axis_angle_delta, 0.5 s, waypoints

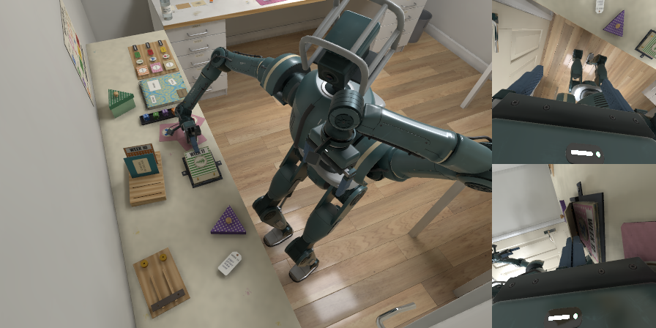R 367 -362 46, 20 95 -23, -4 -23 -97, 1. L 279 215 481, 0 0 -100, 0 -100 0, 110. Base. Camera 703 493 1114, -35 -50 -79, -83 55 2

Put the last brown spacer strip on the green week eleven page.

right position: 0.0 0.0 0.0; gripper: 4.7
left position: 0.0 0.0 0.0
base: 0.0 0.0 0.0
